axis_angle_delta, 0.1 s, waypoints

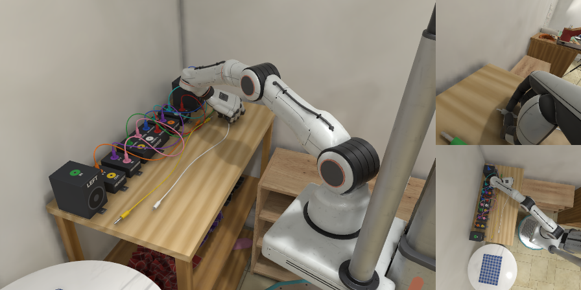R 690 -389 842, 16 -39 -91, -91 -42 2, 0, tips 22 53 153, 26 78 156, 9 63 89, -14 60 80, -31 59 73. Base. Camera -112 773 1620, 50 -67 -55, -80 -60 1

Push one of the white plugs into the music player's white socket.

position: 0.0 0.0 1.7; rotation: -0.27 -0.36 -0.90 0.8; gripper: 0.0; thumb: 0.5 1.8 -0.9; index: 0.4 -1.8 -1.1; middle: 0.0 0.1 0.0; ring: 0.0 0.1 -0.1; little: 0.1 0.0 0.0
base: 0.0 0.0 0.0
